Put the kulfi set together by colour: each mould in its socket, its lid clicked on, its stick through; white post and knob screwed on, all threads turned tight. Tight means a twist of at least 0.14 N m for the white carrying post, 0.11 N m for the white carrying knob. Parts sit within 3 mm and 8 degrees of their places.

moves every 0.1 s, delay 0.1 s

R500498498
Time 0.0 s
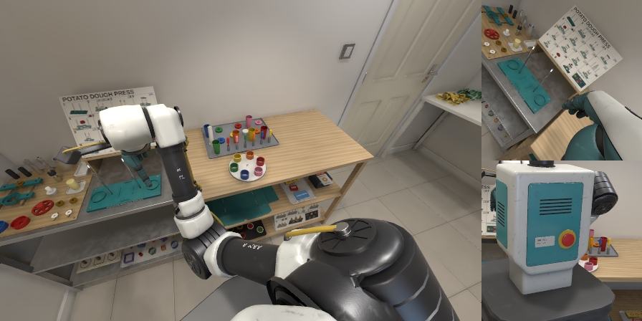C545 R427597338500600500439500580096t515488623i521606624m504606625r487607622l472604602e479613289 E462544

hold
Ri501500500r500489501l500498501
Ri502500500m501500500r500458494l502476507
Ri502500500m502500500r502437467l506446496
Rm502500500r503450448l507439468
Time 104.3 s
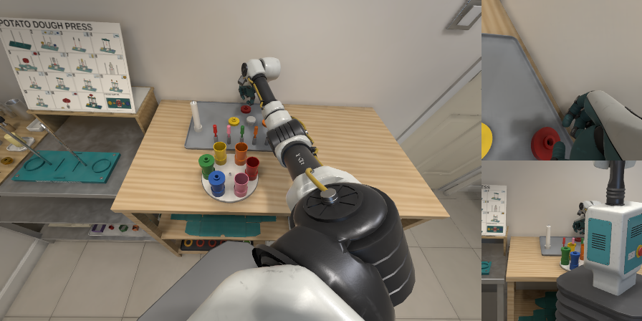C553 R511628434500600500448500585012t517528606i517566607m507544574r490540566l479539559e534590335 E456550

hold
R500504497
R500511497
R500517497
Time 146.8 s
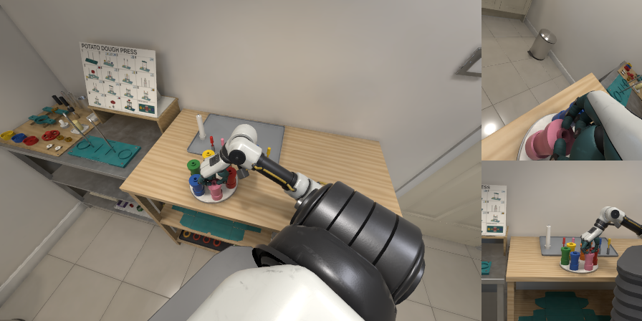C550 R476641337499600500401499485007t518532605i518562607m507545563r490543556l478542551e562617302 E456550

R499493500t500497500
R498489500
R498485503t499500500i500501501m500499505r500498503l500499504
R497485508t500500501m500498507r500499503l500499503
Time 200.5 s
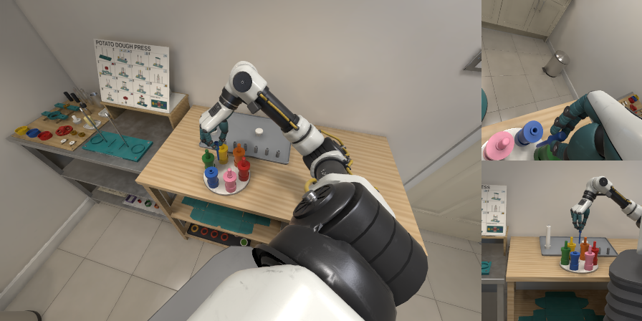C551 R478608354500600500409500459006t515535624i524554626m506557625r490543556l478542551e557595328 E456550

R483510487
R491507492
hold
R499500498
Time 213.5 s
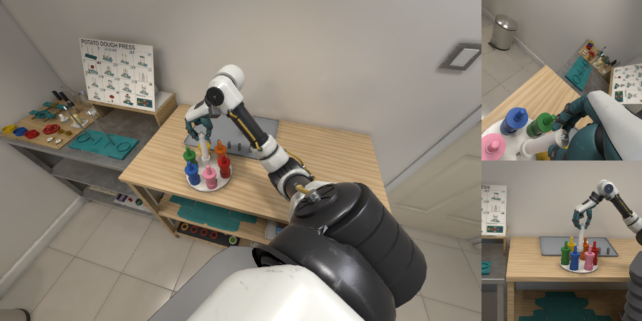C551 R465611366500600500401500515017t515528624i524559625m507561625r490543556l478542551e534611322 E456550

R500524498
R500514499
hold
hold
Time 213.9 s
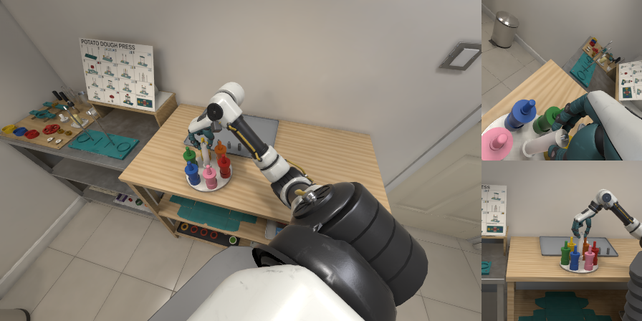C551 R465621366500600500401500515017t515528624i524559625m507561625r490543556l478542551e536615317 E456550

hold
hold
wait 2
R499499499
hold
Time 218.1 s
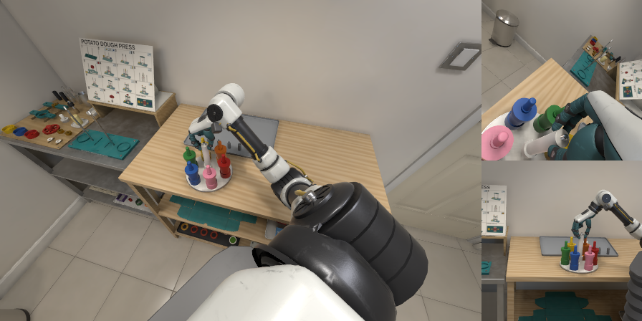C551 R465622367500600500401500515017t515527624i524559626m506560625r490543556l478542551e536615317 E456550

R500506498500500501500
R500508498
R500507498t499515496
R499505498
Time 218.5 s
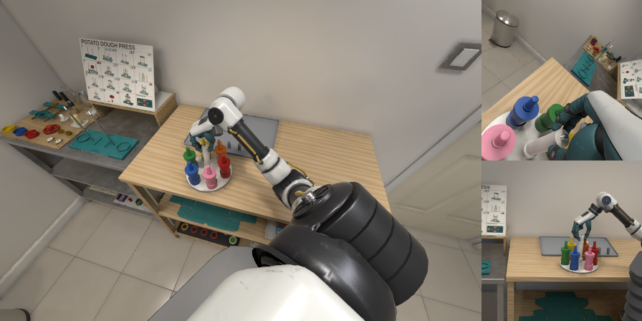C551 R465625366500600500401500515017t515527624i524559626m506560625r490543556l478542551e537616316 E456550

R499504498
R499503499
R500502499
hold
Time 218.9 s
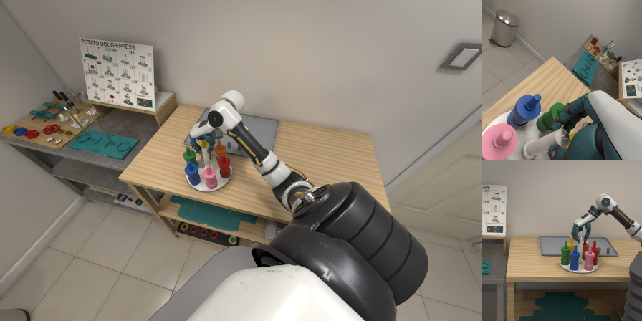C551 R465627366499600500401499515017t515528624i524560626m506561625r490543556l478542551e537617315 E456550

R501500499
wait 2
R500500499500520499500
R500500499500540499500t500513497
R500500498500551500500
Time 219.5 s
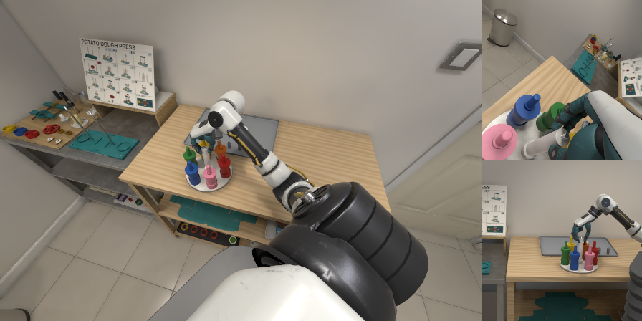C550 R465627367499600500401499517017t515528624i524560626m506561625r490543556l478542551e537618314 E456550

R500500498500551500500t500512497m500491496
R500500498500551499500t501511497
R500500498500550499500
R499500498500551499500
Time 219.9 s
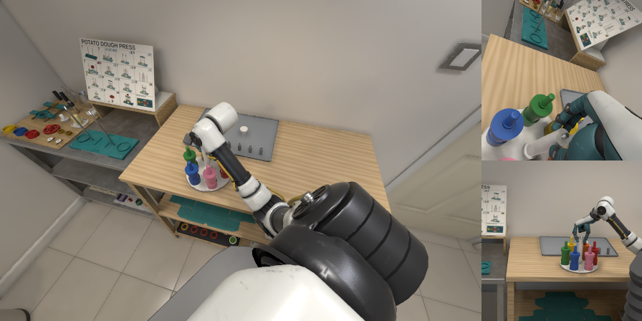C550 R465627367499600500438499579017t514528624i524560626m506562625r490543556l478542551e519627299 E456550

R500500497500552499500
R499500497500554499500
R499500497500555499500
R499500497500555499500
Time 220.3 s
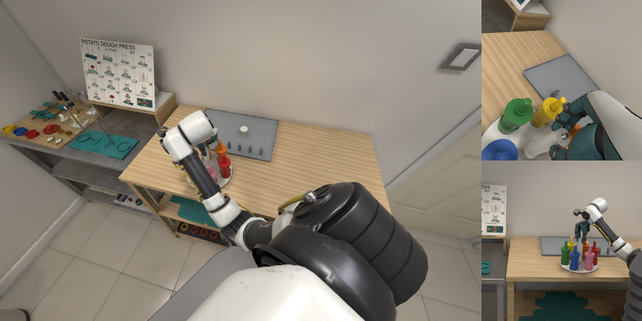C550 R465627367499600500502500600017t513528624i524560626m506562625r490543556l478542551e498626288 E456550

R499500497500555499500t503510498m500491497
R499500497500543499500t501505499i499498499m500495498
R499500497499525499500t500499500i500501500m499500500
R499500497499497500500t500497500i500502500m500502500
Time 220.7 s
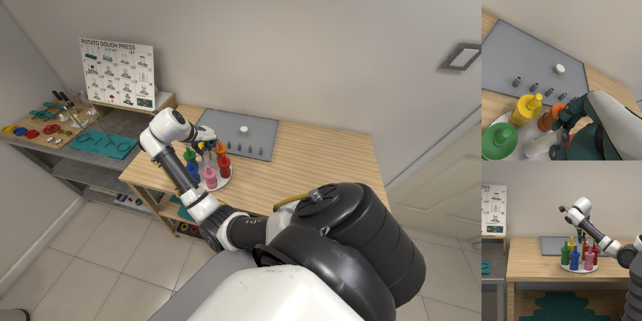C551 R465627367500600501566499575018t514528624i524560626m506562625r490543556l478542551e486620290 E456550

R500500497499471500500t500495500i500504500m500504500
R500500497500453501500t500493500i500510499m500507499r500498502l500499501
R500499498500447501500t501497500i500510499m500507499r500497504l501497503
R500498499501447500500i499506500m500504500r500498507l501498505
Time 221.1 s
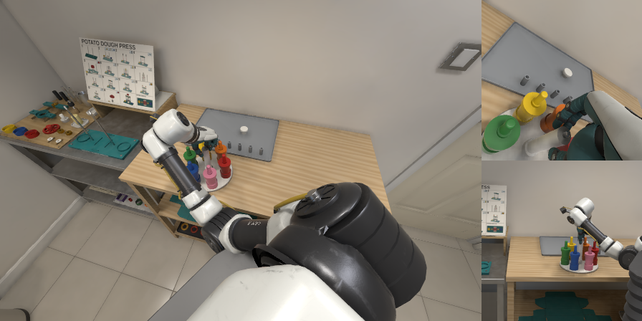C550 R465628367500600499544500590028t513524624i524566626m506568625r490543556l478541551e490623288 E456550

R500498500501447500500i499501500m500500501l500499503
R500498499501447500500r500500504l500500502
R500498499500448501500m500499500l501499502
R500498499500448501500i500499500r500500502l501500502
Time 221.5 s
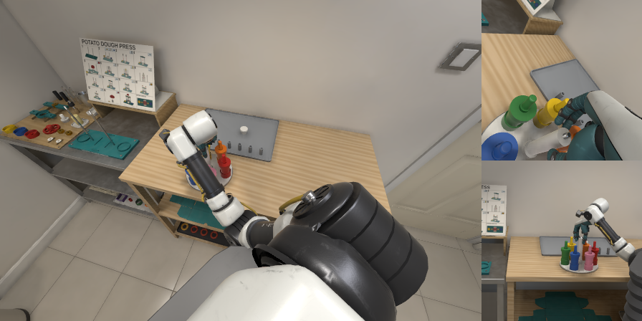C550 R465628367500600500482500598033t514523624i524572625m506571626r490540563l478539556e505628291 E456550

R500498498500449501500r500500502
R500498498500448500500l500500502
R500498498499448500500
R500498499499447500500
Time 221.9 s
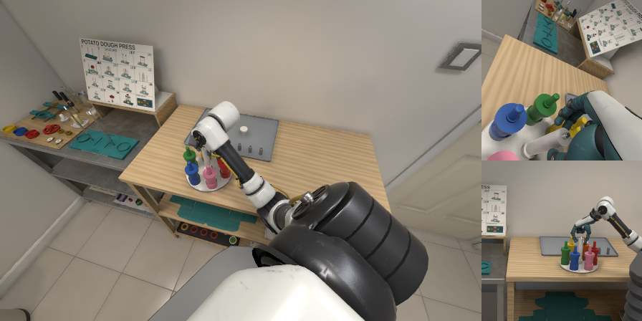C551 R465628367500600501423500564033t514523624i523571625m506570625r490540565l479539558e528625305 E456550

R500497499499447501500
R499497500499447501500t501504500i500496500m500495500
R499497500499447501500
R499498500499455501500t501504500i500496500m500495500
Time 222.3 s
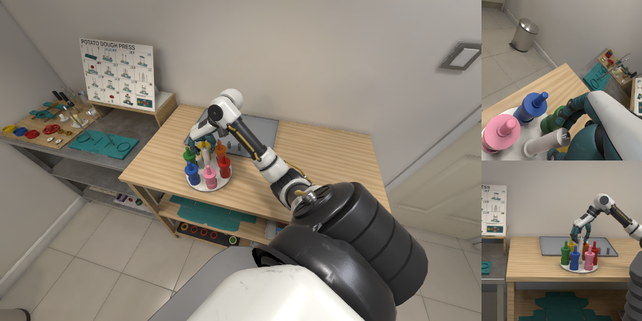C551 R465628366500600501401501489031t514524624i524570625m506569625r490540566l479538559e535615318 E456550

R500498499499472500500t500503500i500496500m500495500
R500498499499488500500t500498500i500496500m500495500
R500498498500497500500i500496500m500495500
R500498499i500496500m500495500
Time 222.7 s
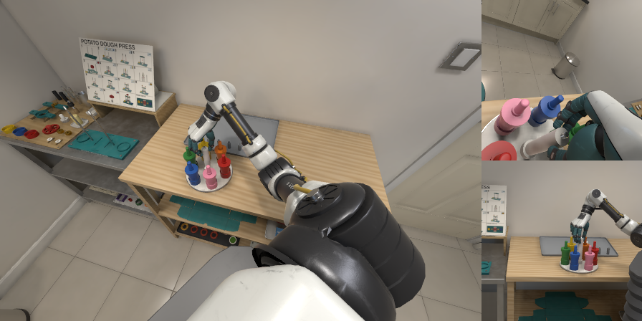C551 R465628366500600500414500448022t516526624i524564625m506562625r490540566l479538559e526610323 E456550

Ri500496500m500497500
Ri500495500m500500499
Rt500504500i500499500m500498499l500501500
R501498499500505500500t500508499i499497499m500495498r500500498l500501499
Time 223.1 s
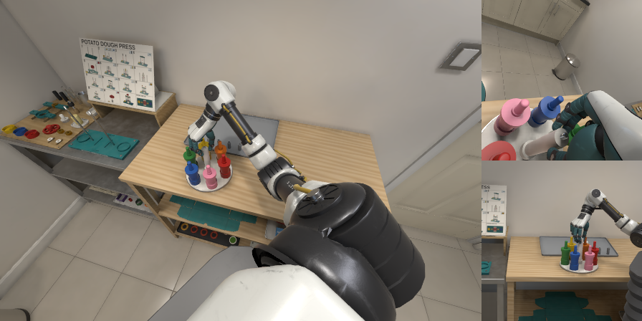C551 R465627366499600500415499448021t515524624i524561626m506560626r490540566l479538559e526610323 E456550

R501499499500522500500t501512498i499496498m500493498r500500497l501500497
R501499499500540499500t500509498m500495498l501501497
R501499498500551500500t501506498r500500497
R500498498500554500500t501507498r500500497l501500498
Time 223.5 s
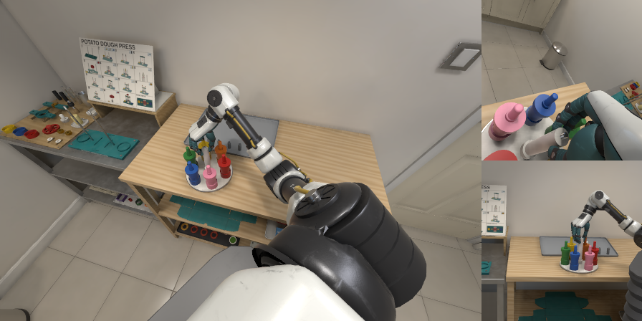C551 R465627367500600500404500472018t515527624i524561625m506559626r490540563l479539557e532613321 E456550

R500498498501553500500t502508498i499495498m500493497l500500498
R499498498501553500500t502509498r500500497l500500498
R500498497501553500500l500500498
R500498497500553500500t503509498m499493497r500501497l500501498
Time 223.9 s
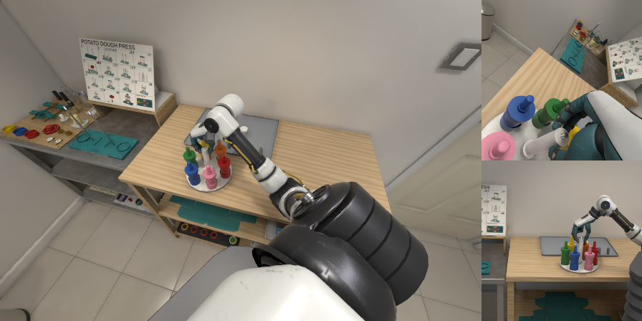C551 R465628367500600500409500542018t514527624i524560625m507559625r490540560l479540554e533622309 E456550

R499498497500552500500l500501498
R499498497500551499500
R499498497500552499500r500501499l500501499
R499498497500553499500
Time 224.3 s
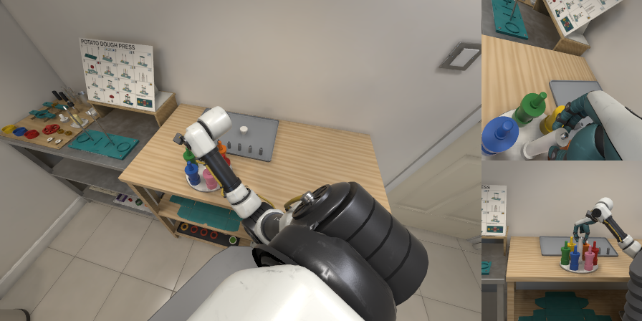C551 R465628367499600500457499590018t514527624i524560625m506559625r490541557l478541552e511628294 E456550

R498498497500554499500
R498498496500554499500r499501499
R498498497500554499500
R497498497500551500500t503507499i499496499m500494498
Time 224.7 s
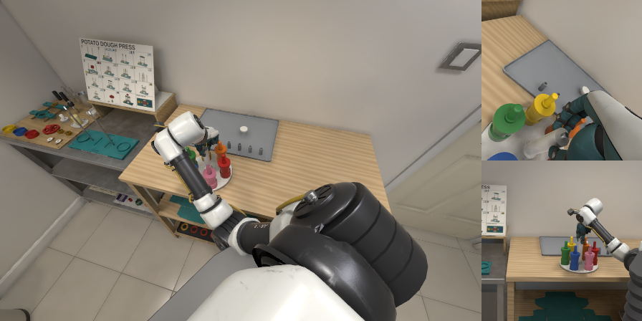C551 R466628367500600500527500596018t514527624i524561625m506559625r490542557l478542551e493625287 E456550

R497498497500537500500t501502500i500498500m500498499r501500500
Rt500499500i500501500m500501500
R497499498499489500500t500497500i500503500m500502500
R498499498499465500500t500495500i500504500m500504500
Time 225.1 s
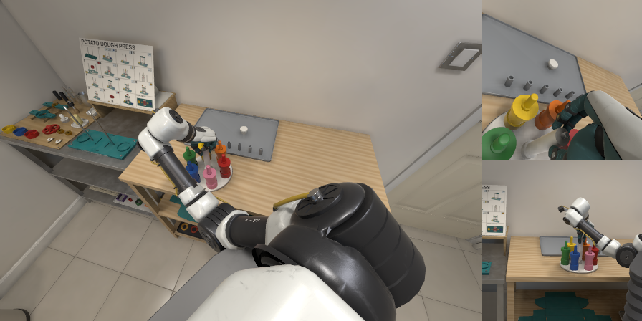C551 R466628367500600501570499571020t514527624i524562626m506561626r491542556l478542551e486619291 E456550

R499499498500450500500i500508500m500509499r499499502l500500502
R499498498500446500500t501499501i500506500m500509499r499498506l500499503
R500498498500447500500t501500500m500506499r499500505l501497504
R500498499500447500500m500501500r500500503l501498505
